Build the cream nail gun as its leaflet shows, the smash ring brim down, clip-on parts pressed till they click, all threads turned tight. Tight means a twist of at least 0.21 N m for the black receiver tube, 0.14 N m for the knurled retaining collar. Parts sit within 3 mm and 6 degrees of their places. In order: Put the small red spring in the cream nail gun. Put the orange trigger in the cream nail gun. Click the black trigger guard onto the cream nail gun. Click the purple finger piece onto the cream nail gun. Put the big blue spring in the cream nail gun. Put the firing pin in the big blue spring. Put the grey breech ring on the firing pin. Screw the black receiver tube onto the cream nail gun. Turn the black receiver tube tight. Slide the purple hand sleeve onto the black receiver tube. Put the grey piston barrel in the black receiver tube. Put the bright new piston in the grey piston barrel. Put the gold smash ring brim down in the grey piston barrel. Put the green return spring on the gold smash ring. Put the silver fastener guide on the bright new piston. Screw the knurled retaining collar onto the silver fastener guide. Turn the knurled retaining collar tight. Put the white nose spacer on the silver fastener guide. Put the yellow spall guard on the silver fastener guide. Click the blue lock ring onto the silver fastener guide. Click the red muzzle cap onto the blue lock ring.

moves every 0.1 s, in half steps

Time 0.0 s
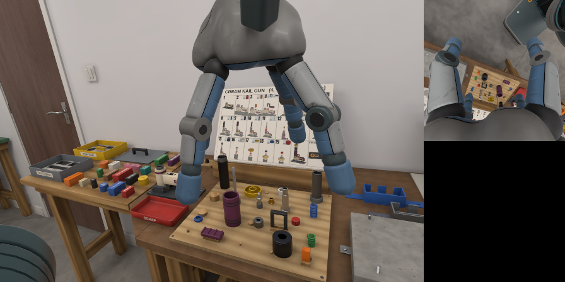C519 R508532315500600500432500574160t500407658i593500658m500593658r407500658e446482281

hold
B504500504
B513500515
B526501529
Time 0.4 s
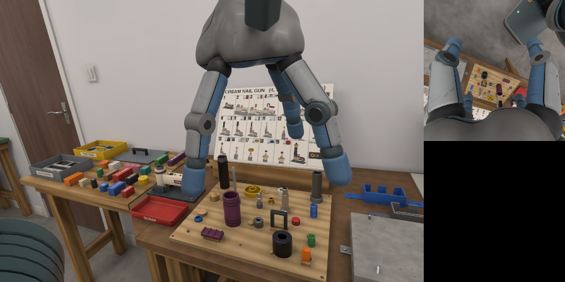C519 R509532320500600500430500572160t500407658i593500658m500593658r407500658e447482284

R502502506 B538501543
B547502553
B555503561
R499500502 B560504566
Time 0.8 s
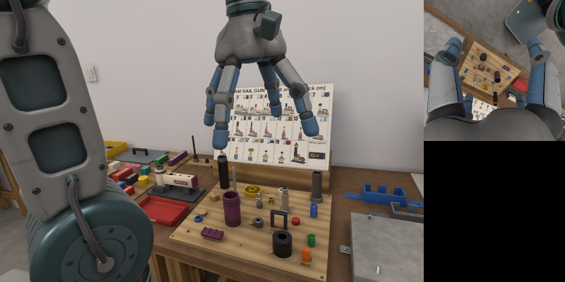C519 R513532355500600500419500559160t500407658i593500658m500593658r407500658e458482306

B561504567
B560504565
B556503560
R500500500 B549503552
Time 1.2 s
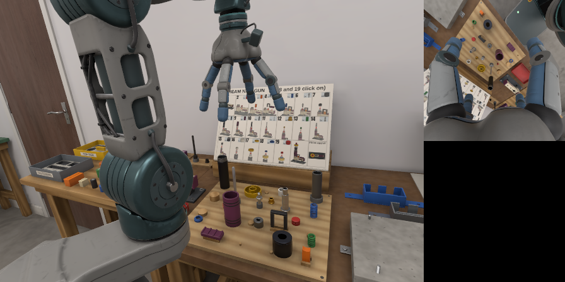C519 R511532396500600500409500542160t500407658i593500658m500593658r407500658e466482337

B540502543
B529501530
B516501516
R503498495
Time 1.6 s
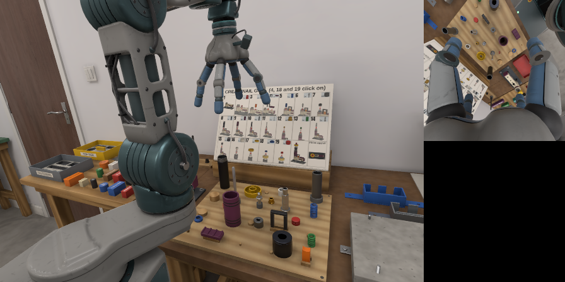C519 R507532413500600500406500534160t500407658i593500658m500593658r407500658e468482354

hold
hold
hold
hold
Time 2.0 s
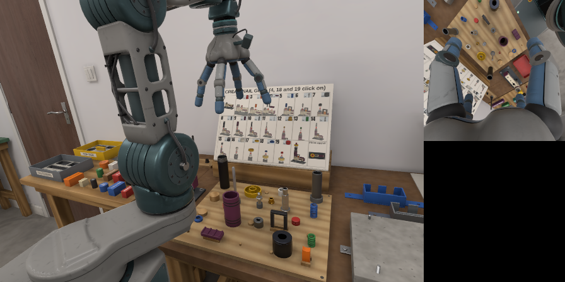C519 R508532412500600500406500534160t500407658i593500658m500593658r407500658e468482354

hold
hold
hold
B500500500
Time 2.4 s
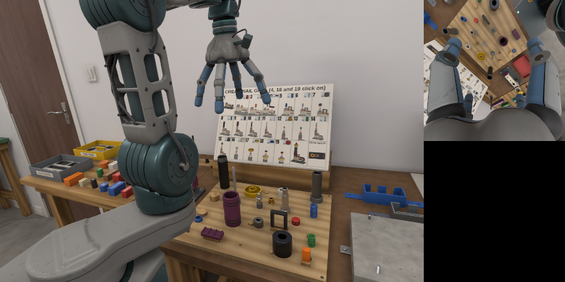C519 R508532412500600500406500534160t500407658i593500658m500593658r407500658e468482354

Re481500513
Re467500525
Re464500528
Re466500528
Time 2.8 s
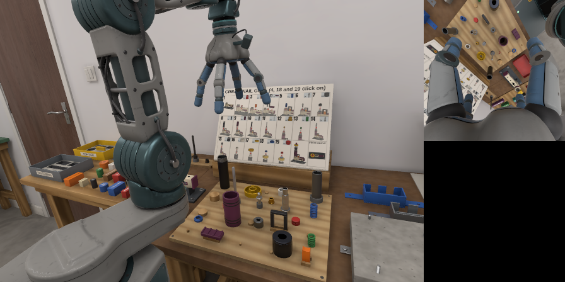C519 R508532412500600500406500534160t500407658i593500658m500593658r407500658e463482358

Re466500530
Re467500531
Re469500531
Re471500530
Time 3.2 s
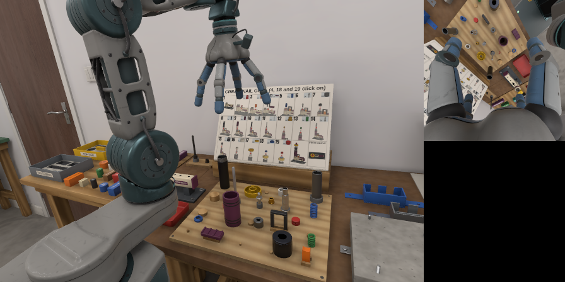C519 R508532412500600500406500534160t500407658i593500658m500593658r407500658e456482364

Re473500532
Re473500532
Re475500529
Re479500528
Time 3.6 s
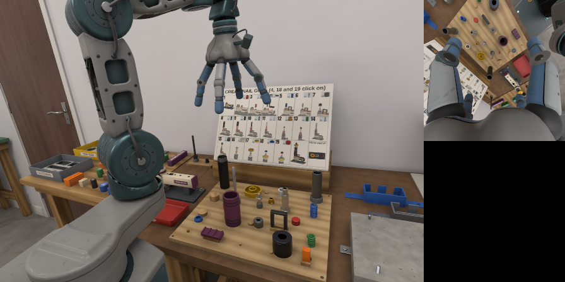C519 R508532412500600500406500534160t500407658i593500658m500593658r407500658e451482370

Re480500528
Re482502525
Re485502522
Re487504522
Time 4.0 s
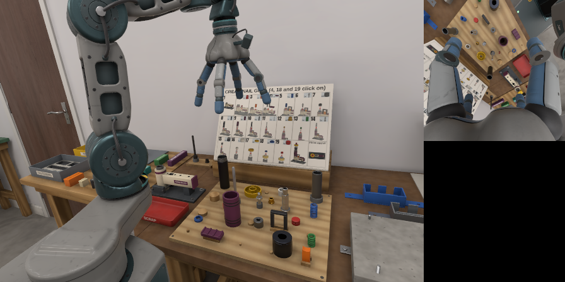C519 R508532412500600500406500534160t500407658i593500658m500593658r407500658e447482376

Re489504520
Re490506517
R498496501t500511500i490500500m500490500r510500500
R496488501499498498500t500512500i488500500m500488500r512500500
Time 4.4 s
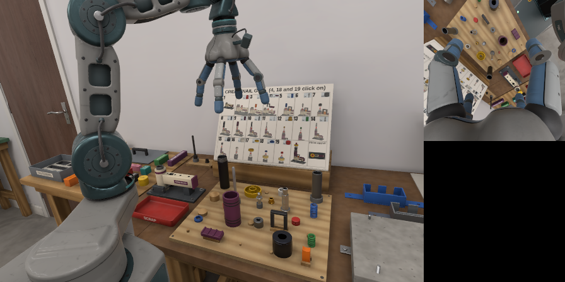C519 R507532412500600500406500534156t500413658i588500658m500588658r412500658e445483379

R490484503501498496500t500511500i489500500m500489500r511500500
R481494505503498495500t500510499i490500499m500490499r510500499
R470512510t500511500i489500500m500490500r511500500
R466532511501498498500t500511500i489500500m500489500r511500500
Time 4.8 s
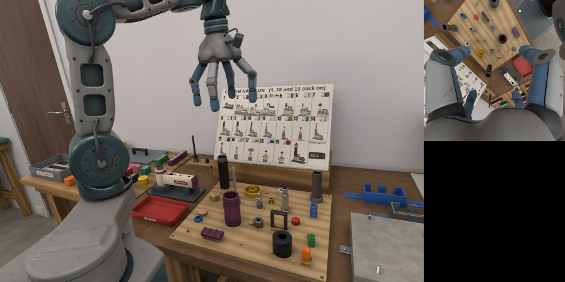C519 R503532414502600501406502533128t500427658i574500658m500575658r426500658e441482378

R468550511501496498500t500512500i489500500m500489500r511500500
R471568510501496496500t500511500i489500500m500489500r511500500
R479580508501498496500t500511500i489500500m500489500r511500500
R486584504501498496500t500512500i489500500m500489500r511500500
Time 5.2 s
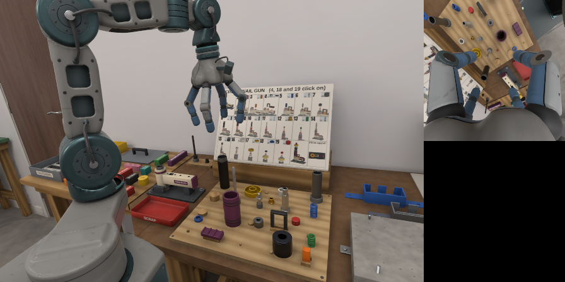C519 R498547416505600502405504531101t500441658i562500658m500562658r438500658e434482376

R490586501503496495500t500512500i489500500m500489500r511500500
R492586500t500512500i488500500m500488500r512500500e487504505
R494586502501498496500t500512500i488500500m500488500r512500500
R496586501501498496500t500512500i488500500m500488500r512500500
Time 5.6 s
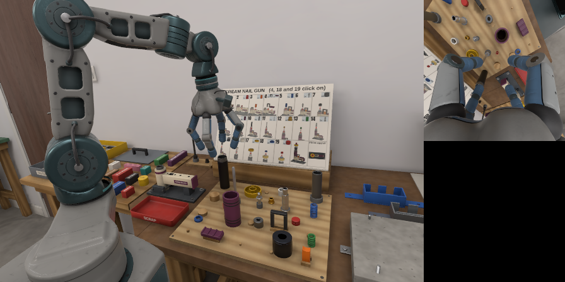C519 R496565416507600504404506529072t500457658i548500658m500548658r452500658e432483377

R498588501503496495500t500513500i487500500m500487500r513500500
R498588501503496495500t500513500i487500500m500487500r513500500
R498586501503498495500t500513500i487500500m500487500r513500500
R500586500501498496500t500513500i487500500m500487500r513500500
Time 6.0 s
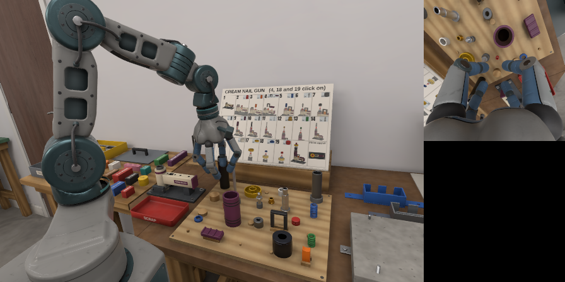C519 R496584416510599505404508527040t500473658i533500658m500533658r467500658e435484379

R500584500501498496500t500506499i487500499m500487499r513500499
R500578500i494500499m500493499r506500499
R500564500t500508496i489500495m500489495r511500495
R500546500t500503500i497500500m500497500r504500500
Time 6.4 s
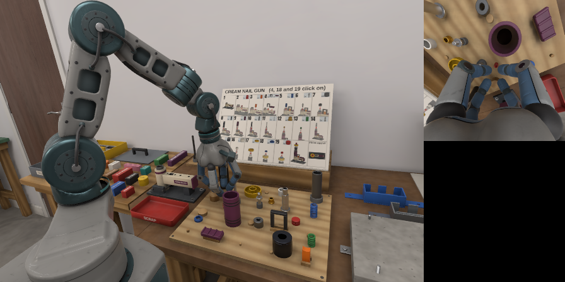C519 R496600416511599505404509526020t500482656i521500656m500521656r479500656e442487384

R500528500t500504499i491500497m500491497r509500497
R500512500t500511494i479500489m500479489r521500489
Rt500500501i499500500m500499500r501500500
Rt500505498i493500497m500493497r507500497
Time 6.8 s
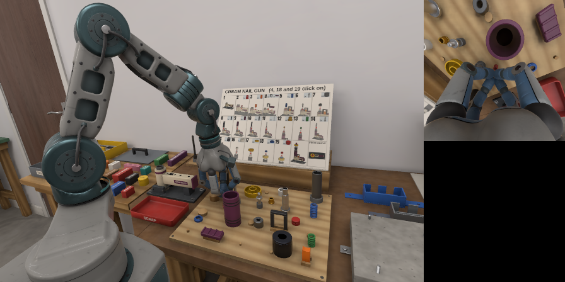C519 R496602416511599506404509526008t500486655i512500653m500513653r488500653e444488385

Rt500493503i508500504m500508504r492500504
R500502500t500495502i507500504m500507504r493500504
R501514502t500494503m500507504
R501528502
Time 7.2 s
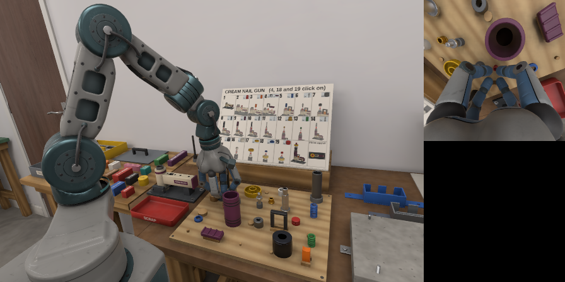C519 R496604416511599506404509526019t500481657i519500657m500519657r482500657e445488385

R502536501
R500536500t500504500i497500500m500496500r503500500
R500530500t500505500m500496500
R500524500t500505500i496500500m500496500r504500500
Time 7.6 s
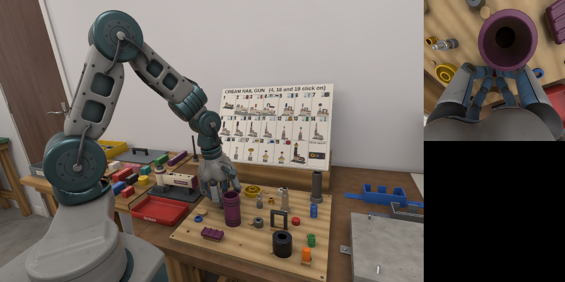C519 R496611416511599506404509526013t500484657i517500657m500516657r484500657e449491388

R500514500t500505500i496500500m500496500r504500500
Rt500505500m500496500r504500500
Rt500500499i496500500m500498500r504500500
Rt500502499i498500499m500497499r502500499
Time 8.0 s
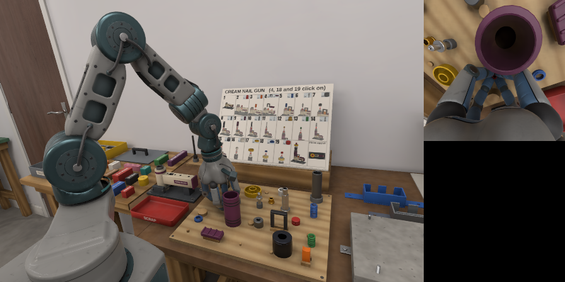C519 R496612416511599506404509526009t500486658i514500658m500515658r486500658e450491389

Rt500505497i494500497m500493496r506500497
Rt500509496i490500494m500488494r510500494
Ri489500494m500488493r511500494
R500490500
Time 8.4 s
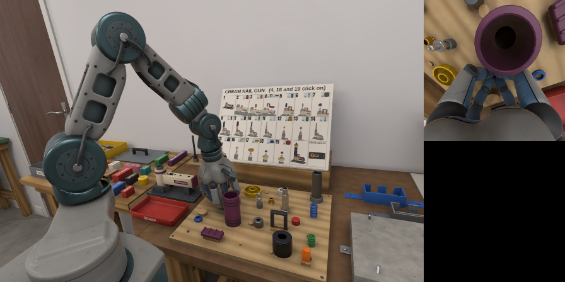C519 R496612416511599506404509526006t500488657i513500657m500513657r487500657e450491389

R500468500
R500442500
R500418500
R500408500
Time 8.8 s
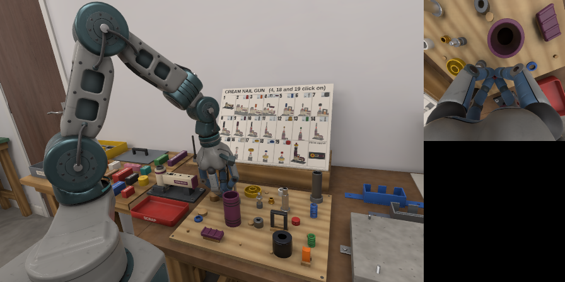C519 R496598416512599506404510526006t500488657i513500657m500513657r487500657e444487385

R500412500
R499426502499504502500
R493442506499512502500
R483454515501522502500
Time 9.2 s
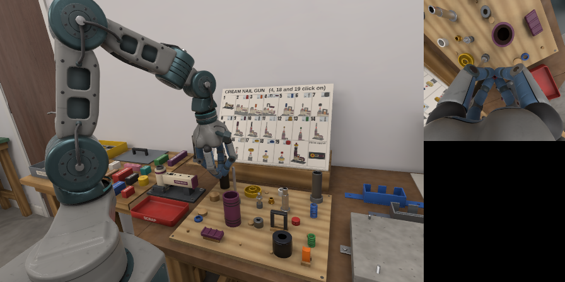C519 R495584417511599505406509532006t500488657i513500657m500513657r487500657e435484380

R466458528501530502500
R449462542499532502500
R435468552499534502500
R430474558500534500500
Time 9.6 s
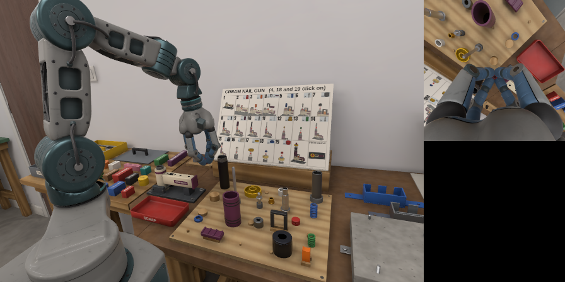C519 R483576426511599502416508554006t500488657i513500657m500513657r487500657e429483379

R428480558500534500500
R426484559501534502500e474508517
R426488559499536502500
R425494559498536501500
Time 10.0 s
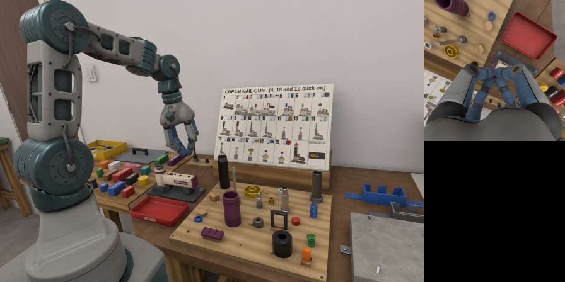C519 R468573439511599499433508573006t500488657i513500657m500513657r487500657e423484382

R425502561500534500500
R428512556500532500500
R435522550500532500500
R449530542502532499500
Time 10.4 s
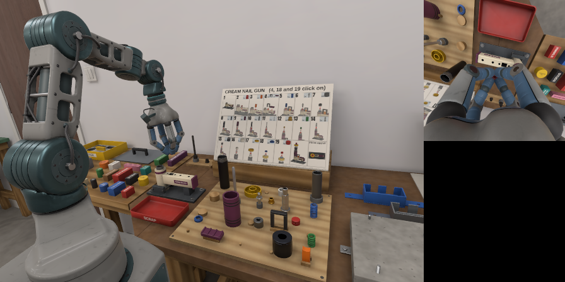C519 R453576450511599495452509587006t500488657i513500657m500513657r487500657e420487390

R464532530501532498500
R479530516499526498500
R491528506500516500500
R501522502
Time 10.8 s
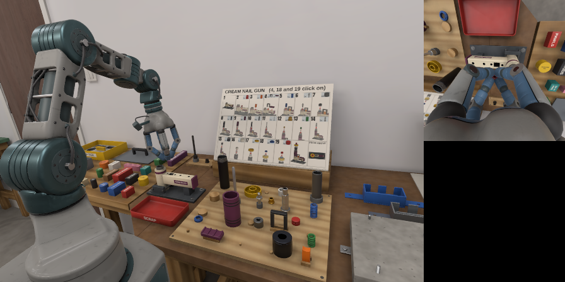C519 R449583453511599493467510594006t500488657i513500657m500513657r487500657e419490395

R502510499
hold
R500500500
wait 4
R502516499
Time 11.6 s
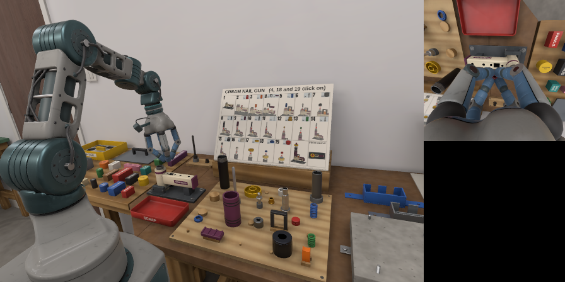C519 R449583453511599494467509594006t500488657i513500657m500513657r487500657e419490395

R502532501
R502540501
R502540501
R502534499
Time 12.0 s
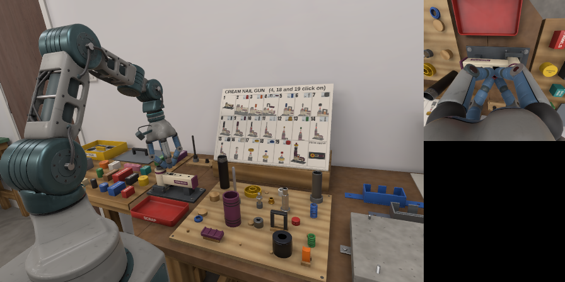C519 R450591453511599494467510594006t500488657i513500657m500513657r487500657e420492398

R502526499
R502520499
R500516500
hold
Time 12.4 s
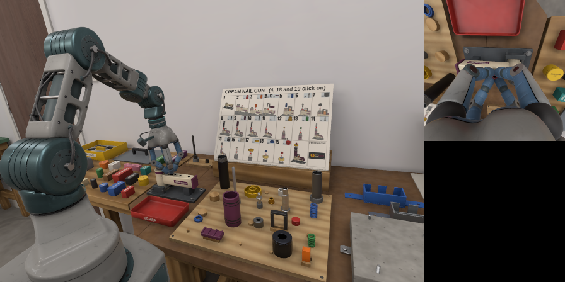C519 R450596453511599494467510594006t500488657i513500657m500513657r487500657e421493400

hold
hold
R500502500t500504498i495500497m500494497r506500497
Rt500501500i499500500m500501500r499500500
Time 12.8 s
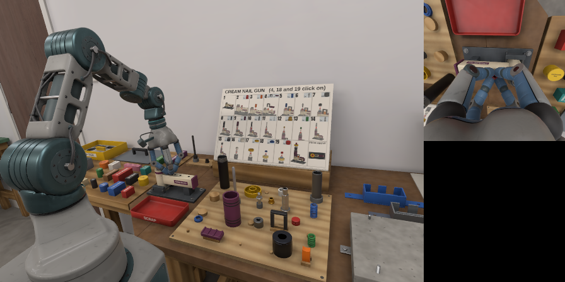C519 R450596454511599494467509594007t500488657i514500657m500514657r487500657e421494400

Rt500498500i502500500m500502500r498500500
Rt500496500i504500500m500504500r496500500
hold
Rt500497500i502500500m500502500r498500500
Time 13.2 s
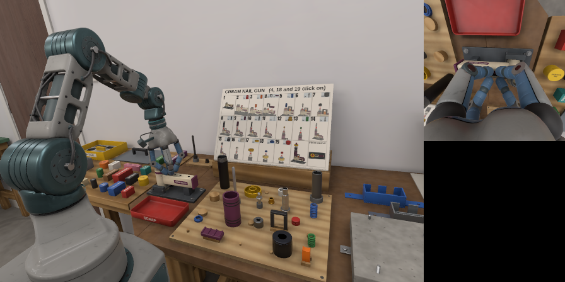C519 R450596454511599494467509594015t500484657i517500657m500518657r483500657e421494400

Rt500498500r499500500
Rt500498500i501500500r499500500
hold
R500488500
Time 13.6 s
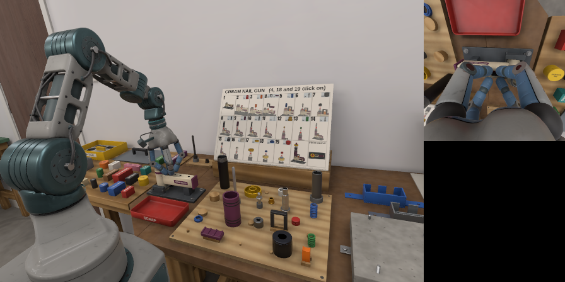C519 R450596454511599494467510594017t500482657i518500657m500518657r482500657e421494400

R499468498e490496484
R505452495502502499500t500493500i507500500m500507500r493500500
R512448484502506501500
R531454469501510502500t500495500
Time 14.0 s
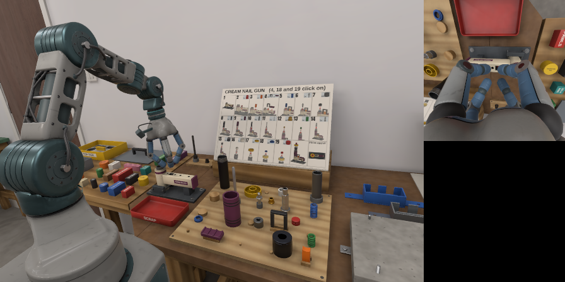C519 R452586451510599495469508595028t500476657i523500657m500523657r477500657e420491396

R547462452501512502500
R560470437502512501500
R569478426502514501500
R576486420501514502500
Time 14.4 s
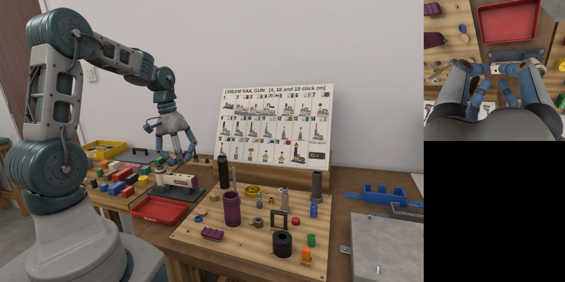C519 R465581438509600496479506598030t500475657i525500657m500525657r475500657e422487387

R578494418501514502500
R576498418501512502500
R576498418501512502500
R576500418502514501500
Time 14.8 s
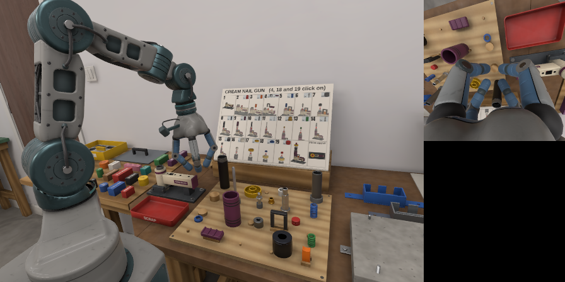C519 R481580420507600497487504599030t500475657i525500657m500525657r475500657e427484380

R576500418502514501500
R576500418501514502500
R576502420501512502500
R576504418501512502500
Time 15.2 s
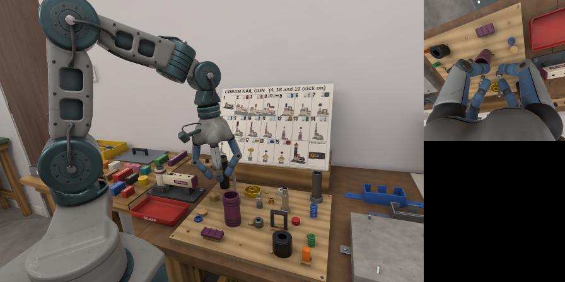C519 R497580403505600498497502600030t500475657i525500657m500525657r475500657e434484377

R576502418500514500500
R578502418500514500500
R578504420501514502500
R576506420501514502500e563516488
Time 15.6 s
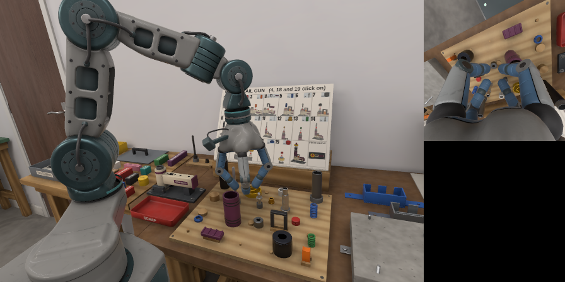C519 R513581386503600498507502600030t500475657i525500657m500525657r475500657e445484376

R576508418502514501500
R574512419502512499500
R576516418500512500500
R571524423501512502500
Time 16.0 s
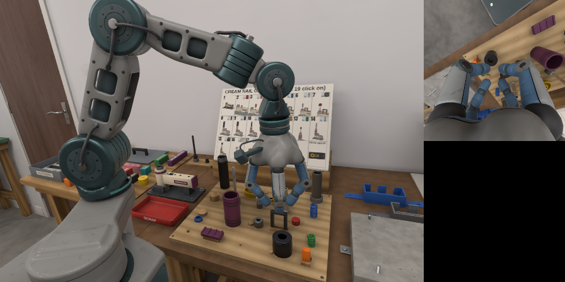C519 R529584368501600499516501599030t500475657i525500657m500525657r475500657e460488372

R563532432501512502500
R552540445501512502500
R537542461500512500500
R521538478502510499500
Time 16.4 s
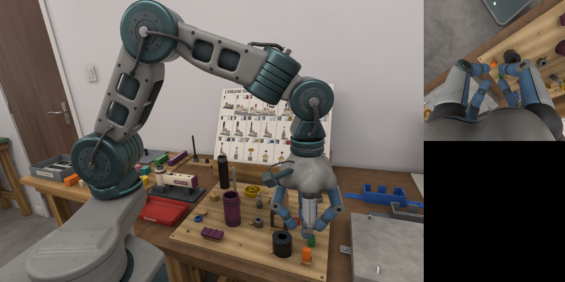C519 R539592358500600500524500597030t500475657i525500657m500525657r475500657e475493368

R506534492
R502524499499502498500
R498512501
hold
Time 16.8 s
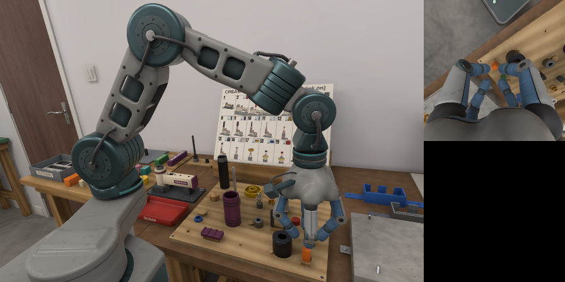C519 R539597358500600500526500597030t500475657i525500657m500525657r475500657e478494367

hold
hold
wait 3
R500516500
R499534498
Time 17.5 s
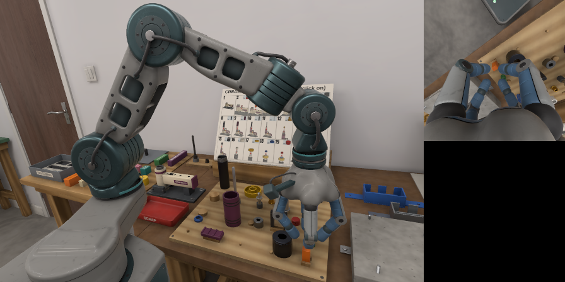C519 R539598358500600500526500597030t500475657i525500657m500525657r475500657e478495367

R499542498
R499540498t500505500i496500500m500496500r504500500
R499532498
R500524500t500505500m500496500r504500500
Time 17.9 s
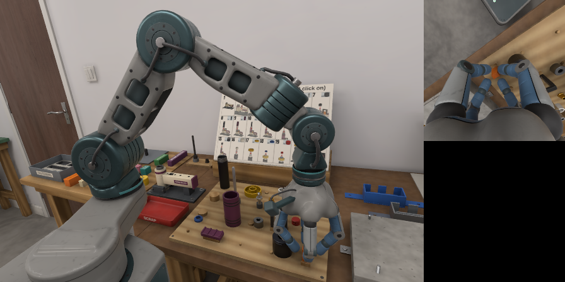C519 R539606357500600500526500597024t500479657i522500657m500522657r478500657e482498366

Rt500505500i496500500m500496500r504500500
R500504500t500505500m500496500r504500500
Rt500505500i496500500m500496500r504500500
Rt500505500i496500500m500495500r504500500
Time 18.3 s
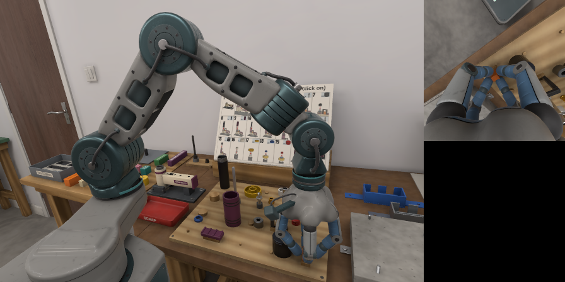C519 R539608357500600500526500597014t500485658i519500657m500518657r482500657e482498366

Rt500505500i496500500m500495500r504500500
Rt500505500i496500500m500495500r504500500
Rt500502499i498500499m500497499r502500499
Rt500504497i493500496m500492495r507500496
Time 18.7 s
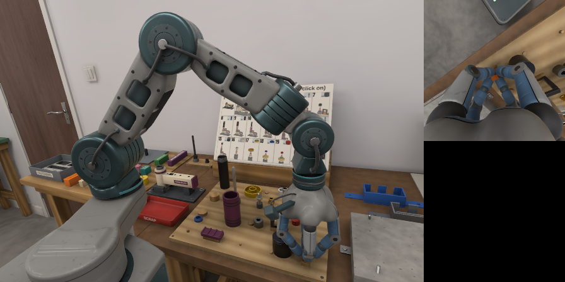C519 R539607357500600500526500597009t500488658i517500658m500516659r484500658e482498366

Rt500507495i489500493m500488492r511500493
R498488501i488500494m500488493r512500494
R498464501i489500495
R492438508r510500495
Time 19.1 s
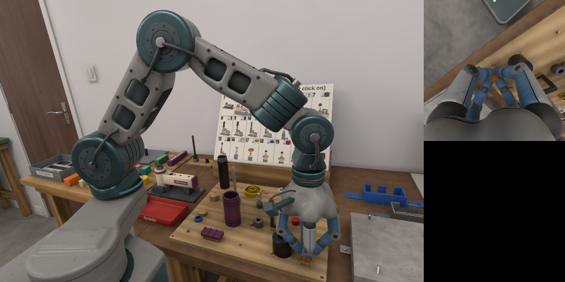C519 R539604357500600500526500597007t500488657i516500657m500515657r485500657e481497366

R481418522
R466414538
R452422552
R442436563
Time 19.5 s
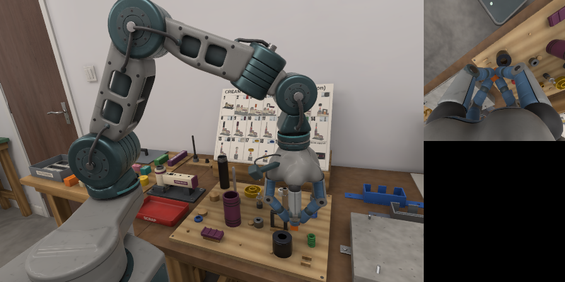C519 R532587364501600500526500597007t500488657i515500657m500515657r485500657e468489370

R434450571
R429464577
R426474579
R426482579501500502500
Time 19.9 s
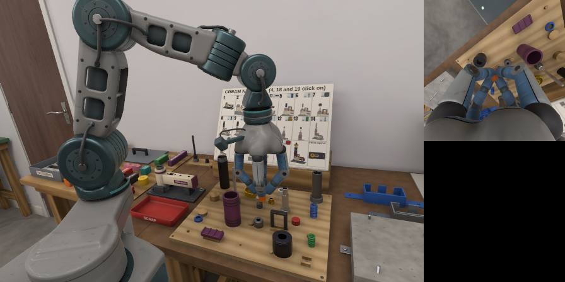C519 R518579380501600500526500597007t500488657i515500657m500515657r485500657e451485375

R426486579
R426488581
R424488582
R424488580
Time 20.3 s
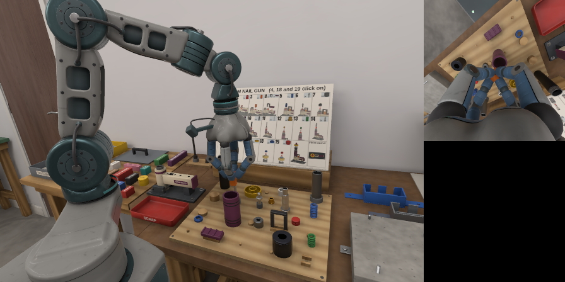C519 R502576397501600500526500596007t500488657i515500657m500515657r485500657e438483376

R426488579
R426488579
R426490581
R426490581
